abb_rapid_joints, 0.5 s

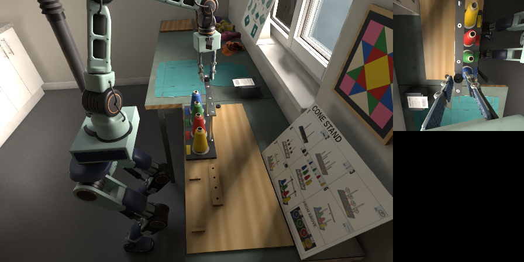R joints -67 17 -51 98 13 71 -93, 436 185 251, 0 0 -100, -96 -28 0, 33. Torso joints 277. Base. Camera 352 -696 727, 2 74 -67, 100 -6 -3
MoveAbsJ [-66.5,16.5,-50.5,98.3,13.1,71.5,-93.5], vmax, fine, tool0;
g_MoveTo 33.4;
Set_torso [276.9];
Set_base [0.0,0.0,0.0];

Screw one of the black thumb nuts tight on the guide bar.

MoveAbsJ [-72.3,18.8,-58.5,98.6,16.5,71.9,-62.1], vmax, fine, tool0;
g_MoveTo 22.5;
Set_base [-0.1,0.1,0.0];
